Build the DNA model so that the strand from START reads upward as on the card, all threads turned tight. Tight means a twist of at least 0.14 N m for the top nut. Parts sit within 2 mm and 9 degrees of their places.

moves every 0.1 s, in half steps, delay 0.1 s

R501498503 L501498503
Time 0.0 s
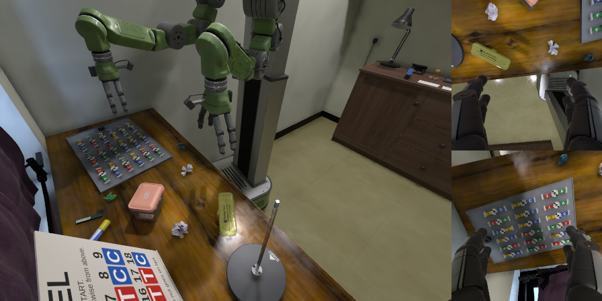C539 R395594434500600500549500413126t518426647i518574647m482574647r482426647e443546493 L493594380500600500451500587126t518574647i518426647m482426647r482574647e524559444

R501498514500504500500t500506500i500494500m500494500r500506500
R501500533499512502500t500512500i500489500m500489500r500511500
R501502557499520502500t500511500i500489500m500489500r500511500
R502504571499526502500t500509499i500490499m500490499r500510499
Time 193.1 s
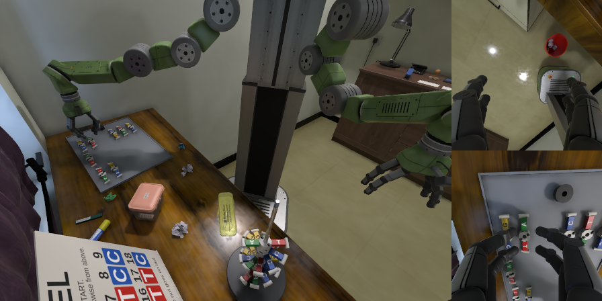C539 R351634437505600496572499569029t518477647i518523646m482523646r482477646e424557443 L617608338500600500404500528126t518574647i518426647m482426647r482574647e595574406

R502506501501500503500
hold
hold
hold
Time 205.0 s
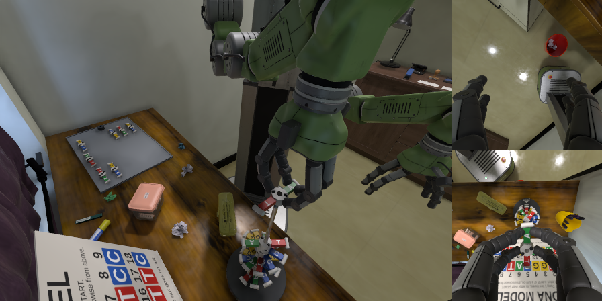C539 R524567303496600496562500422006t518490646i518512646m482517646r482483646e511534375 L617609338500600500404500528126t518574647i518426647m482426647r482574647e595574406

R498516503
R498510503t500517491i500473485m500474488r500525488
Rt500516492i500475486m500476489r500524489
hold
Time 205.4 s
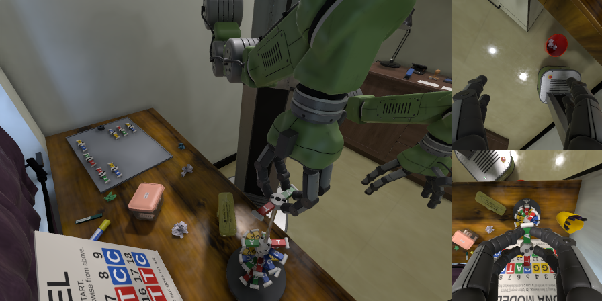C539 R524570303496600497562500422006t518490646i518512646m482517646r482483646e511537375 L617609338500600500404500528126t518574647i518426647m482426647r482574647e595574406

Ri500475487
Rt500505497i500488494
Rt500487500i500507499m500481492r500519492
Rt500478504i500514504
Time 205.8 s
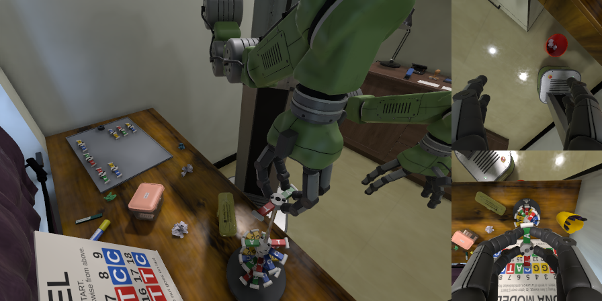C539 R524570303496600497562500422007t518489646i518512645m482517646r482483646e511537375 L617609338500600500404500528126t518574647i518426647m482426647r482574647e595574406

Rt500477504i500514504
Rt500477502i500515503
Rt500480499i500515502
Rt500482497i500515501m500485494r500516494
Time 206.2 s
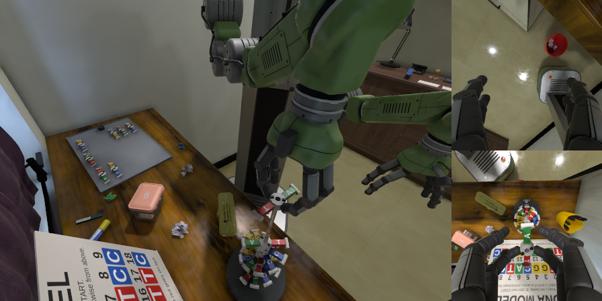C539 R524570303496600496562500422046t518464649i518526649m482518646r482483646e511537375 L617609338500600500404500528126t518574647i518426647m482426647r482574647e595574406

Rt500487497i500515500
Ri500515499
hold
hold
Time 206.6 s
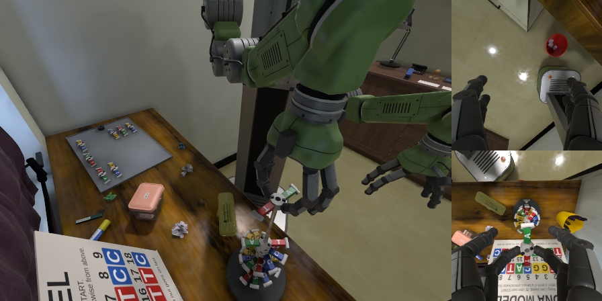C539 R524570303496600496562500422086t518444646i518547649m482518646r482483646e511537375 L617609338500600500404500528126t518574647i518426647m482426647r482574647e595574406

hold
R500510504499502502500
R500522504497502505500
R500538504494500510500
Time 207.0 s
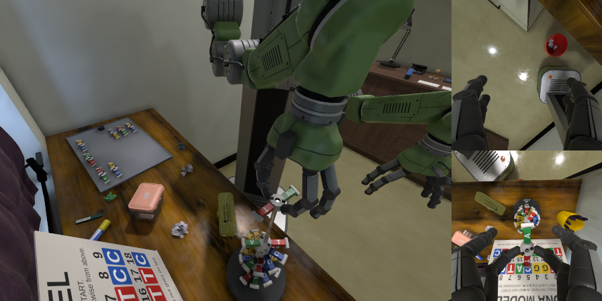C539 R524572303495600496561500421090t518444646i518550649m482518646r482483646e511538375 L617609338500600500404500528126t518574647i518426647m482426647r482574647e595574406

R500554504489498514500
R501574505483500520500
R501586505480500525500
R501586505478500529500
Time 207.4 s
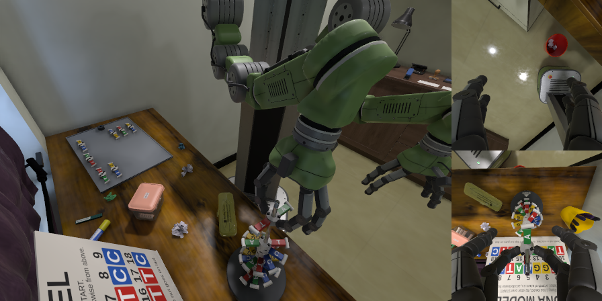C539 R524585303483598487562500421090t518444646i518550649m482518646r482483646e514551379 L618609338500600500404500528126t518574647i518426647m482426647r482574647e595574406

R501578505477500526500
R500562504488500512500
R498544503501500498500
R496526502
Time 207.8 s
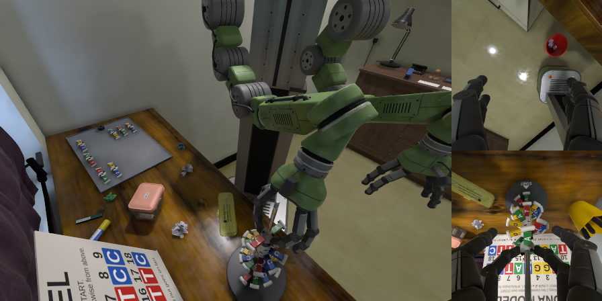C539 R524600303470593477562500421090t518444646i518550649m482518646r482483646e518567386 L618608338500600500404500528126t518574647i518426647m482426647r482574647e595574406

R497516501502500497500
hold
R498500503
hold
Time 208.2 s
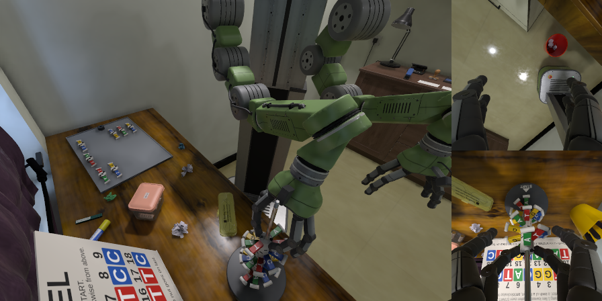C539 R524603303472594478562500421090t518444646i518550649m482518646r482483646e517568386 L617608338500600500404500528126t518574647i518426647m482426647r482574647e595574406

hold
Rt500498501i500512498m500506500r500494500
Ri500514498m500507500r500493500
Rm500507499r500493499
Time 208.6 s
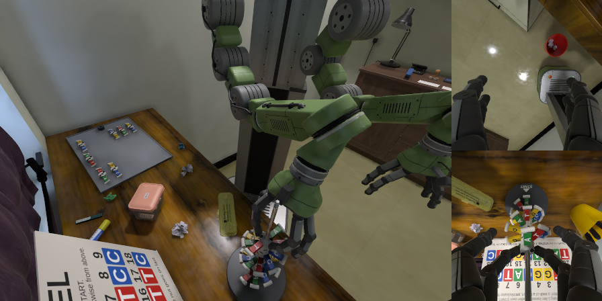C539 R524603303472594478562500421097t518443646i518556648m482520646r482481646e517568386 L617609338500600500404500528126t518574647i518426647m482426647r482574647e595574406

Ri500505499m500508500r500491500
Rm500504501r500496501
Rm500501501
Rr500501501
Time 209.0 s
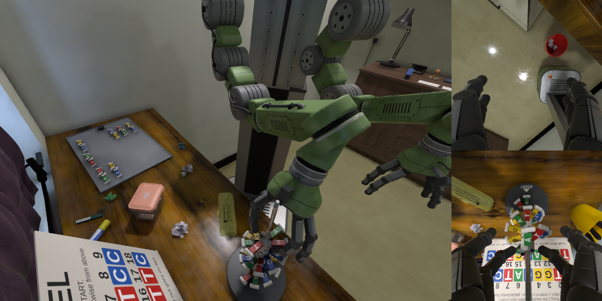C539 R524603303472594478562500421106t518442647i518564647m482527646r482473646e517568386 L617609338500600500404500528126t518574647i518426647m482426647r482574647e595574406

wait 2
R501486503501500498500t500512500i500495500m500496501r500504500
R501472505502500497500t500518500i500490500
R507460509502500497500t500517500i500489500m500497500
R511456513502498497500t500512500i500489500r500501500
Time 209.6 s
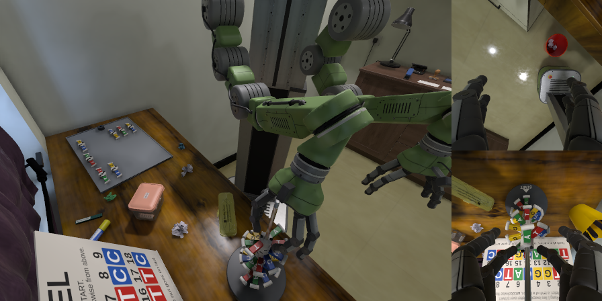C539 R524600304473594479562500421091t518453647i518559647m482524647r482476647e517567386 L617609338500600500404500528126t518574647i518426647m482426647r482574647e595574406

R512460523505494496500t500512500i500489500
R507468535506488494500t500512500i500489500
R491478546507482492500t500512500i500489500
R473486554508478491500t500506500i500489500
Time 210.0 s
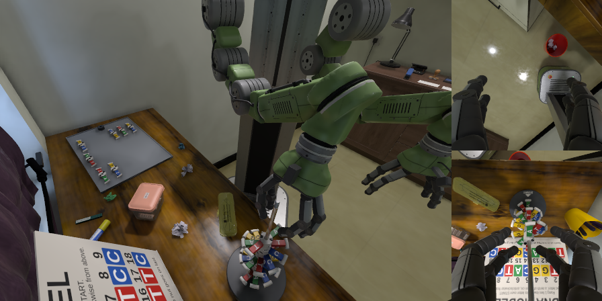C539 R527592308477595480565500424060t518469647i518546647m482523646r482477647e517564387 L618609338500600500404500528126t518574647i518426647m482426647r482574647e595574406

R450496561510474492500t500504500i500488500
R435502566511472493500i500488500
R420508571513468494500i500488500
R410514572513466494500t500504499i500497499m500495499r500504499
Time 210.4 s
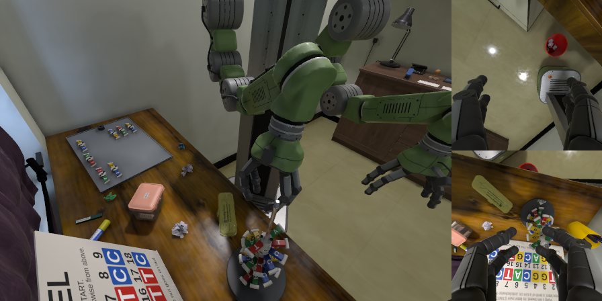C539 R518591320487598482578499438039t518476647i518532647m482523646r482477647e509567397 L617609338500600500404500528126t518574647i518426647m482426647r482574647e595574406

R399520575513466494500t500500499i500494500m500500501r500499500
R394522576513464494500m500501500r500499500
R388526578512462496500t500498500
R385528576513460498500m500501500
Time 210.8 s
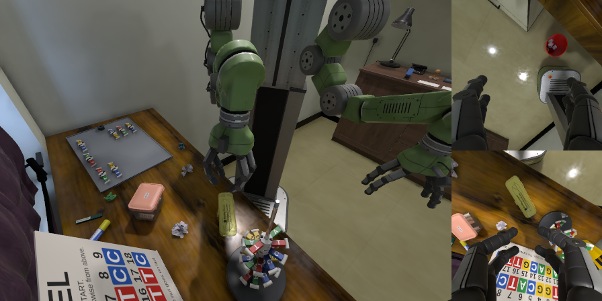C539 R498595335496599488592499460031t518477646i518525647m482522647r482478646e497569411 L617608338500600500404500528126t518574647i518426647m482426647r482574647e595574406

R384530573512460500500
R385532571509460501500
R383534570506458501500
R383536570506458501500
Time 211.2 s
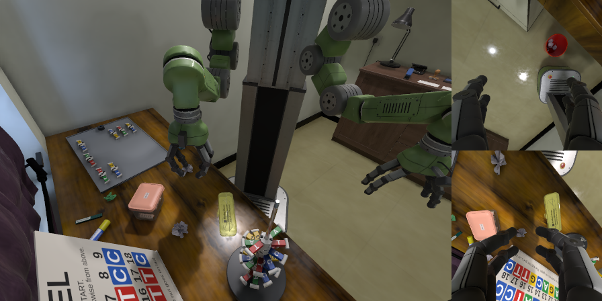C539 R474601350500600494599499488030t518477646i518523647m482523647r482477646e490569423 L617608338500600500404500528126t518574647i518426647m482426647r482574647e595574406

R384538568506460501500
R383538567503462502500
R383542567502462504500
R384544566502462504500
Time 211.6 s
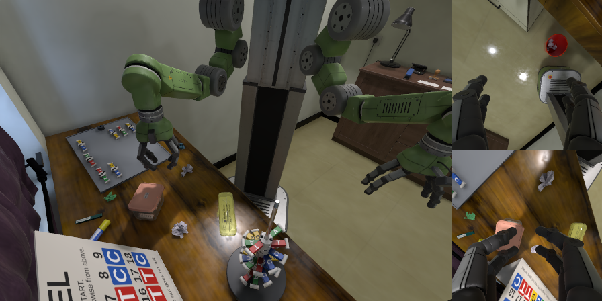C539 R450608364502600497598499518030t518477646i518523647m482523647r482477646e486569429 L617608338500600500404500528126t518574647i518426647m482426647r482574647e595574406

R385544564501464503500
R388546563499466502500
R390546563499468502500
R395546558499470502500
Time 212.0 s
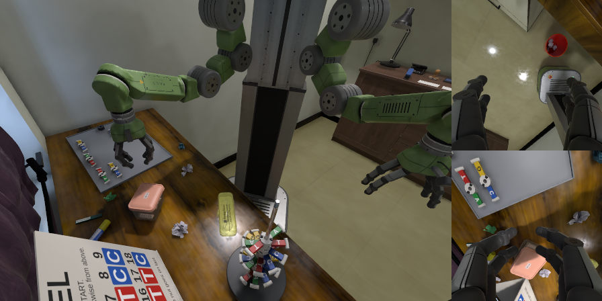C539 R426618377502600498590499543030t518477646i518523647m482523647r482477646e479571430 L617608338500600500404500528126t518574647i518426647m482426647r482574647e595574406

R403544554498472503500
R410542549496476502500
R420536543497480501500
R430532539499482502500
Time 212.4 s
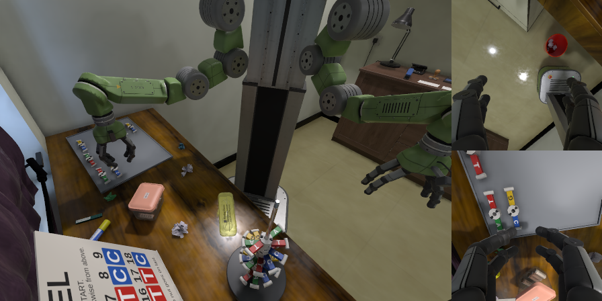C539 R405627387504600497580499560030t518477646i518523647m482523647r482477646e469572429 L617608338500600500404500528126t518574647i518426647m482426647r482574647e595574406

R447526531499486502500
R461520523499490502500
R477514514498494503500
R494510506
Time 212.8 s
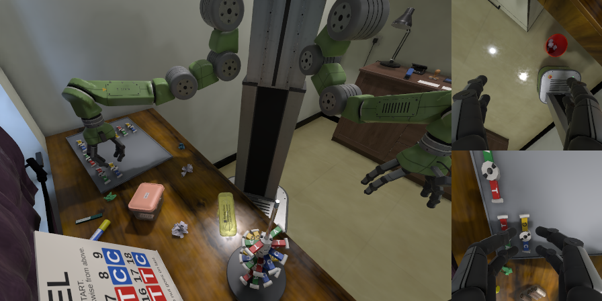C539 R393633394505600497573499569030t518477646i518523647m482523647r482477646e460572429 L617608338500600500404500528126t518574647i518426647m482426647r482574647e595574406

Re501494498
R502500501
hold
hold
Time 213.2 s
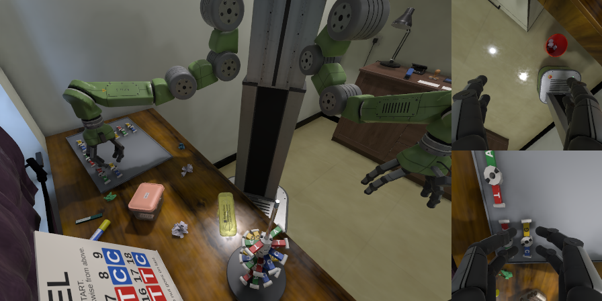C539 R392635394503600496572500569030t518477646i518523647m482523647r482477646e460572429 L617608338500600500404500528126t518574647i518426647m482426647r482574647e595574406

hold
hold
R504498500
hold
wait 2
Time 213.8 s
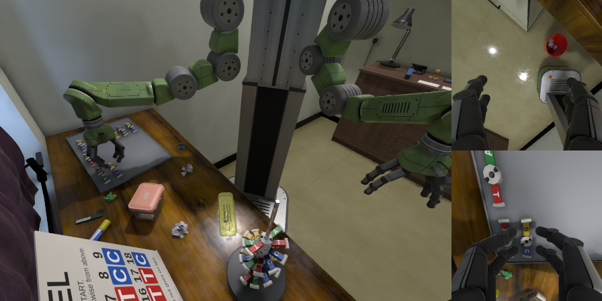C539 R393635394503600496572501569030t518477646i518523647m482523647r482477646e461572429 L617608338500600500404500528126t518574647i518426647m482426647r482574647e595574406

R502508501
R504516500
R504524500
R502528501
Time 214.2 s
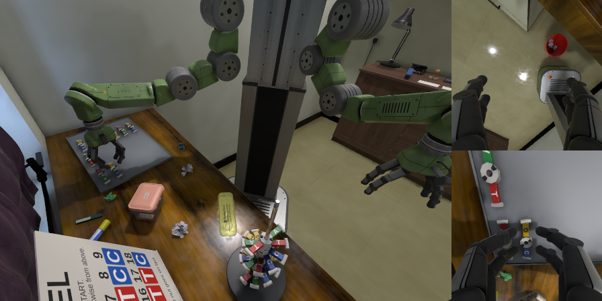C539 R393637394504600496572500569030t518477646i518523647m482523647r482477646e461573429 L617608338500600500404500528126t518574647i518426647m482426647r482574647e595574406

R502524501
R502516501500500500500
R502508501
hold
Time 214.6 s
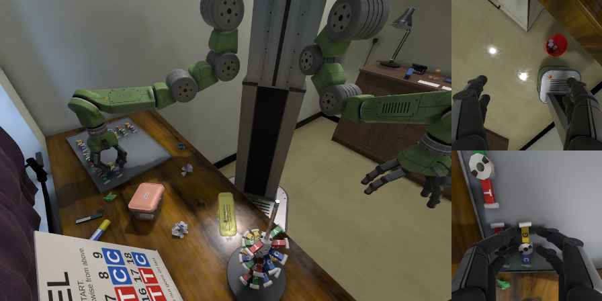C539 R393642394504600496572500569030t518477646i518523647m482523647r482477646e461575429 L617608338500600500404500528126t518574647i518426647m482426647r482574647e595574406

R501502503
hold
Rt500502500i500497500m500497500r500502500
R500502504t500504500i500495500m500495500r500505500
Rt500504500m500495500
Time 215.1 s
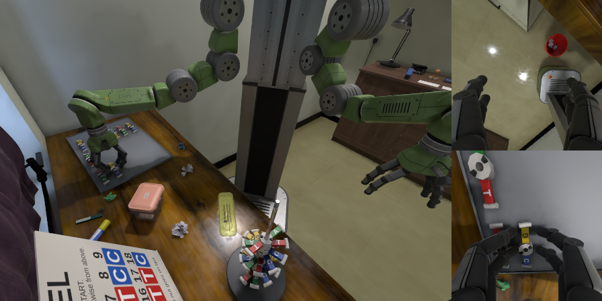C539 R393642394504600496572500569028t518478646i518522647m482522647r482478646e460575429 L617608338500600500404500528126t518574647i518426647m482426647r482574647e595574406

R498502503t500504500i500495500m500495500r500505500
R499502502500498500500t500504500i500495500m500499500r500501500
Rt500504500i500495500r500499500
Rt500504500i500495500
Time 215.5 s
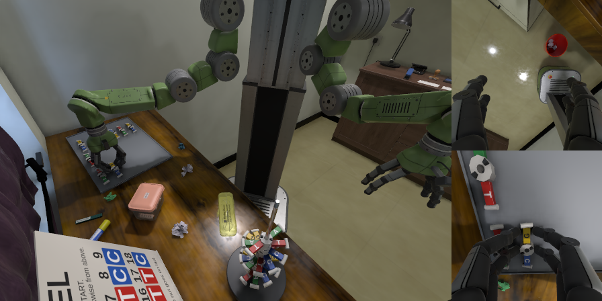C539 R393642394504600496572500570017t518483646i518516646m482519647r482481647e460574429 L617608338500600500404500528126t518574647i518426647m482426647r482574647e595574406

Rt500504500i500495500
Rt500504500i500496500
Rt500502500i500495500
Rt500508497i500487495m500486495r500514495
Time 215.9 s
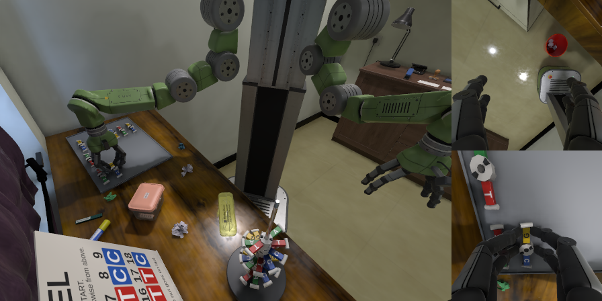C539 R393642394504600496572500570010t518487647i518513647m482519647r482479647e460574429 L617608338500600500404500528126t518574647i518426647m482426647r482574647e595574406

R503498502t500517491i500474486m500473487r500528488
R502490501t500525486i500466478m500464480r500536481
R501476503t500524487
R503464499t500523487m500466481
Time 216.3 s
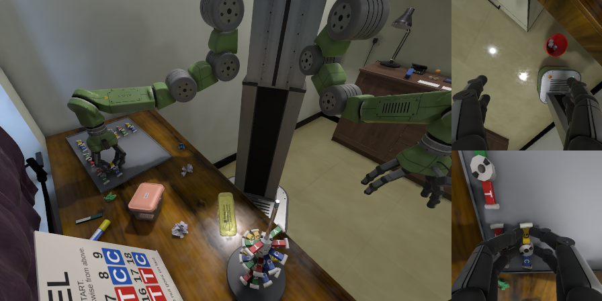C539 R393641394504600496571500570005t518489646i518510646m482516646r482482646e460574429 L617608338500600500404500528126t518574647i518426647m482426647r482574647e595574406

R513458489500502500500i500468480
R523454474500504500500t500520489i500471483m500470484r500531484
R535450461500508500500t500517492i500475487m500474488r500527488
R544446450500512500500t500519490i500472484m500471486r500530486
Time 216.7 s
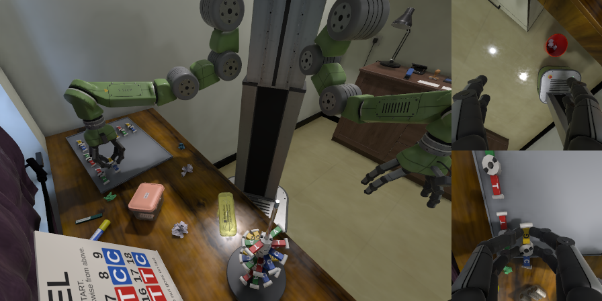C539 R396632390503600496573500568005t518489645i518510646m482516646r482482646e462572429 L617608338500600500404500528126t518574647i518426647m482426647r482574647e595574406

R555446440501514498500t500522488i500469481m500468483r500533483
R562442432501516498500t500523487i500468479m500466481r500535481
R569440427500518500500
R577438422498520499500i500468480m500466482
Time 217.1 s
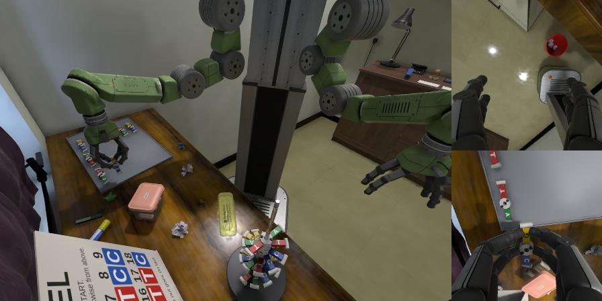C539 R408620377502600496580500560005t518489645i518510645m482516646r482482646e467569425 L617608338500600500404500528126t518574647i518426647m482426647r482574647e595574406

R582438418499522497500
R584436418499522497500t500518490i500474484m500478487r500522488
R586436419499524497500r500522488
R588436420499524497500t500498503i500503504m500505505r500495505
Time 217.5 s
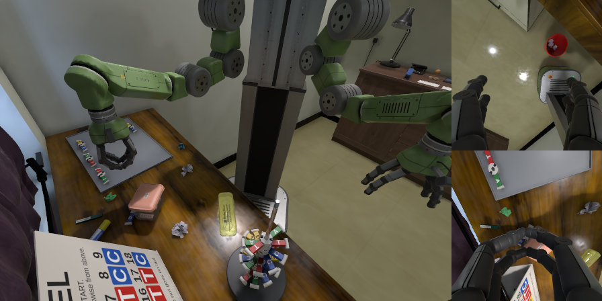C539 R425607360502600495589501546000t518494643i518504643m482504641r482494641e472566420 L617608338500600500404500528126t518574647i518426647m482426647r482574647e595574406

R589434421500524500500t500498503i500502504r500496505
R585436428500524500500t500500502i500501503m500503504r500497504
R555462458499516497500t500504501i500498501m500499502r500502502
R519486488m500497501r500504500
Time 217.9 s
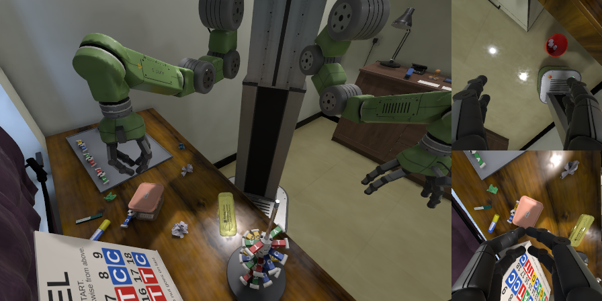C539 R443594344501600495595501530000t518492647i518506647m482509646r482490647e476559411 L617608338500600500404500528126t518574647i518426647m482426647r482574647e595574406

Rt500503499i500498499m500497499
Rt500505498i500492497m500494498r500506498
R493504503500496500500i500493497m500495498r500505498
R482516503497484501500t500497499i500501499m500503499r500498499
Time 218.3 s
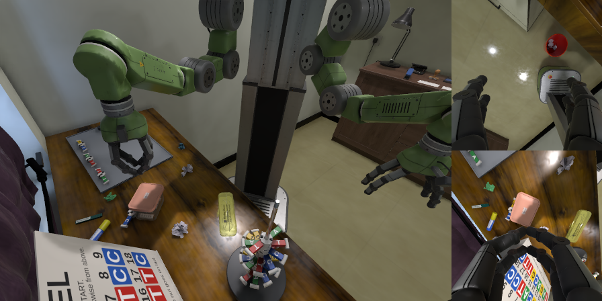C539 R444594344502600495596500529000t518493647i518506647m482506647r482493647e477558410 L617608338500600500404500528126t518574647i518426647m482426647r482574647e595574406

R466532506496468500500t500488500i500512500m500512500r500488500
R453546509493456496500t500484499i500517499m500516500r500484500
R443554510493448496500i500515500
R440562511491444495500
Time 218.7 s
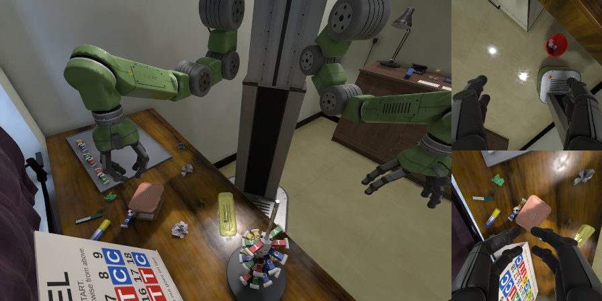C539 R436601344505600493585499552021t518480647i518517646m482518646r482482646e474561411 L617608338500600500404500528126t518574647i518426647m482426647r482574647e595574406

R440570511491440495500
R445574509491438495500
R454576507493440496500
R466576506494444494500
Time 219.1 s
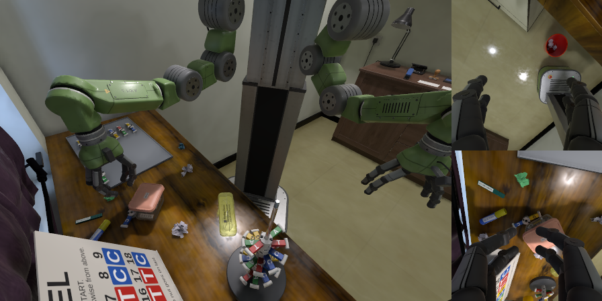C539 R424616346513599492555499584030t518477646i518523647m482523646r482477647e466565409 L617608338500600500404500528126t518574647i518426647m482426647r482574647e595574406

R482572503496450495500
R497564501495460497500
R507552500497474498500
R508532502497488501500
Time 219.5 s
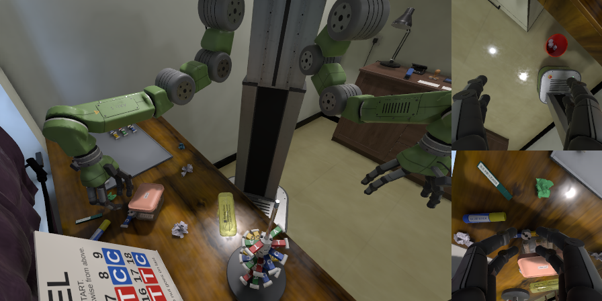C539 R421631346520598495524500597030t518477646i518523647m482523646r482477647e460566406 L617608338500600500404500528126t518574647i518426647m482426647r482574647e595574406

R505514503499496502500
hold
R502500501
hold
hold
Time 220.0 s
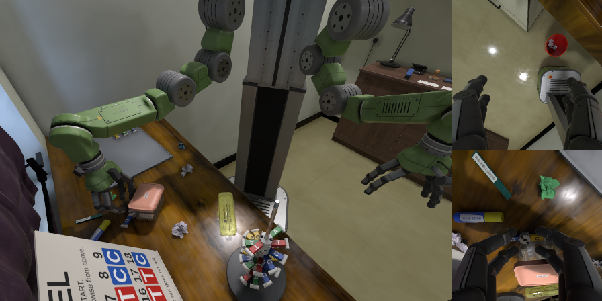C539 R422635346520598496521500598030t518477646i518523647m482523646r482477647e461568406 L617608338500600500404500528126t518574647i518426647m482426647r482574647e595574406

R505514496500498500500
R509530493
R508534495
R507526497
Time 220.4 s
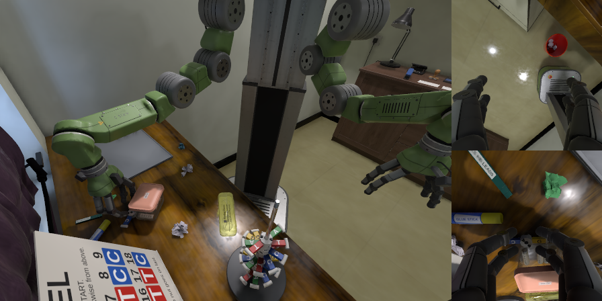C539 R423639345520598496520500598030t518477646i518523647m482523646r482477647e461569405 L617608338500600500404500528126t518574647i518426647m482426647r482574647e595574406

R504518500
R503512502
R503508502
R502510504
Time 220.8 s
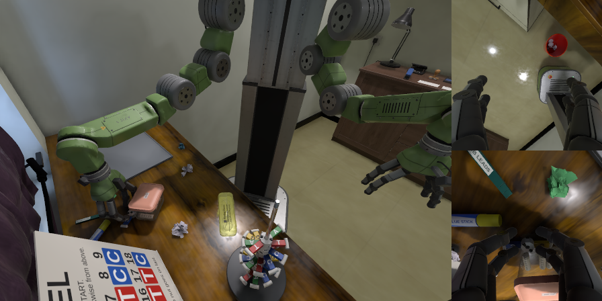C539 R423642344520598496520500598030t518477646i518523647m482523646r482478646e461570405 L617608338500600500404500528126t518574647i518426647m482426647r482574647e595574406

R501510505r500499501
R497508510m500501501
R492508516
R489508526r500499501
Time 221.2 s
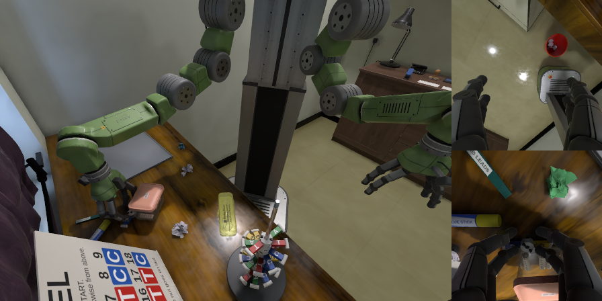C539 R423642345520598495520501598030t518477646i518523647m482522646r482477646e461570405 L617609338500600500404500528126t518574647i518426647m482426647r482574647e595574406

R488508539
R489510549m500503502
R491510558
R494510561m500504502r500500501
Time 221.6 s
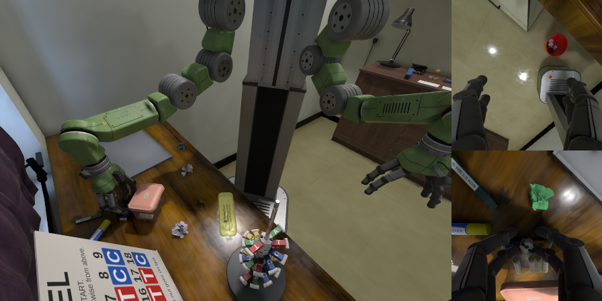C539 R420642352520598495520501598030t518477646i518523647m482521646r482476647e461572409 L617608338500600500404500528126t518574647i518426647m482426647r482574647e595574406

R496510565m500505502
R498510566m500506502
R500510563r500502501
R501510552m500507501r500502500
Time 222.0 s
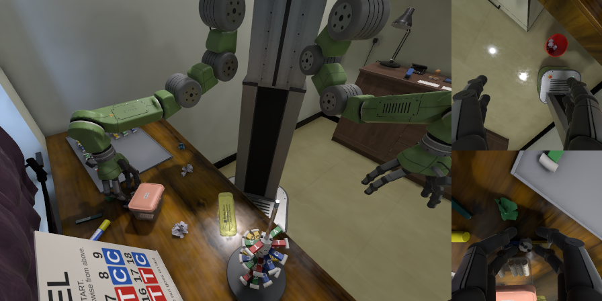C539 R419642364520598495520501598030t518477646i518523647m482521646r482475647e464574417 L617608338500600500404500528126t518574647i518426647m482426647r482574647e595574406

R502510539
R501510526r500502500
R502506515m500506502r500502500
R502500508
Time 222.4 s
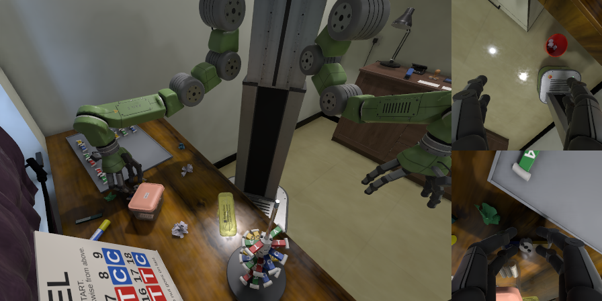C539 R419642370520598495520501598030t518477646i518523647m482523646r482476647e466575422 L617608338500600500404500528126t518574647i518426647m482426647r482574647e595574406

R501488505502498501500r500502500
R502476504502500501500m500503501
R502478504500508500500m500498499r500499500
R503488502501520503500m500496499r500499500
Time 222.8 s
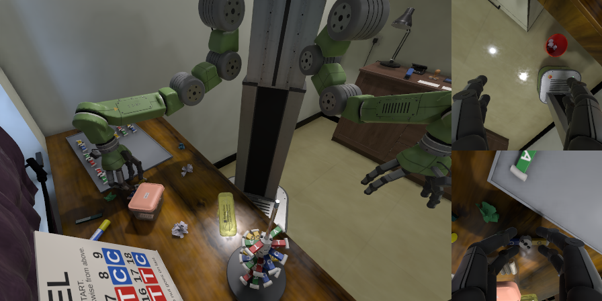C539 R419640371520598496520500598030t518477646i518523647m482528648r482478647e467574422 L617608338500600500404500528126t518574647i518426647m482426647r482574647e595574406

R507496504501536503500m500496499
R509498505502548504500
R508498507502560504500
R508496507504568505500
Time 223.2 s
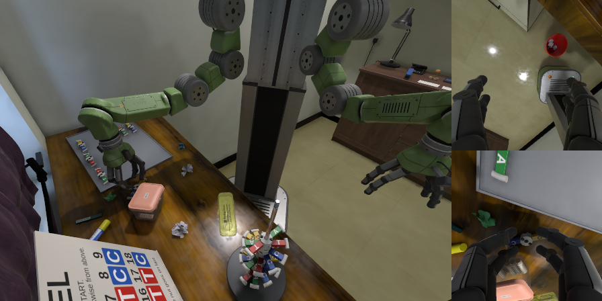C539 R420638372515598492547500588030t518477646i518523647m482524647r482477647e470577425 L617608338500600500404500528126t518574647i518426647m482426647r482574647e595574406

R509496508504572505500
R510496506506572506500
R510496506507570504500
R511496504506570501500
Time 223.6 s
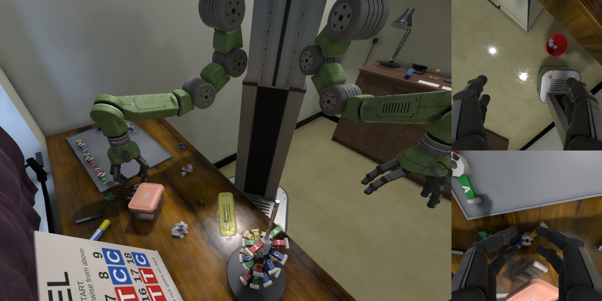C539 R421637373507599489582500558030t518477646i518523647m482524647r482477647e476581429 L617608338500600500404500528126t518574647i518426647m482426647r482574647e595574406

R510496506506572501500
R510496506506570501500
R507496504506562501500
R505498503504550500500
